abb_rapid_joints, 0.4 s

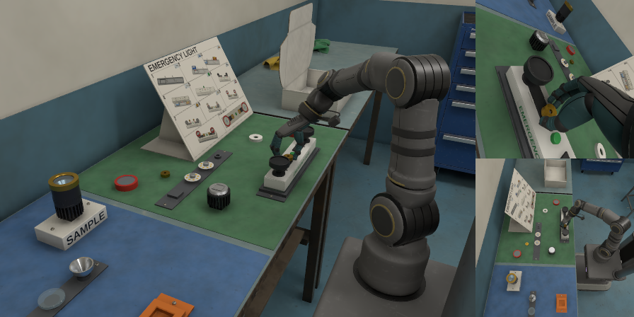R joints 41 2 -8 113 41 63 -97, 369 -189 843, -1 0 -100, 87 50 -1, 26, tips 13 20 105, 20 59 106, 6 58 106. Torso joints 353. Base. Camera 59 757 1357, 38 -80 -47, -90 -44 1
MoveAbsJ [40.6,2.1,-7.6,113.3,40.9,63.1,-96.7], vmax, fine, tool0;
g_MoveTo 25.7;
Set_thumb [13.5,20.1,104.9];
Set_index [20.3,59.2,105.6];
Set_middle [5.5,57.5,105.5];
Set_torso [353.1];
Set_base [0.0,0.0,0.0];

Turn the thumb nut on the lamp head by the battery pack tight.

MoveAbsJ [45.5,11.7,-2.3,101.7,37.1,79.2,-114.1], vmax, fine, tool0;
g_MoveTo 4.6;
Set_thumb [13.0,31.0,102.4];
Set_index [19.5,50.3,104.5];
Set_middle [5.6,51.2,104.7];
Set_torso [351.9];
Set_base [0.1,-0.1,0.0];
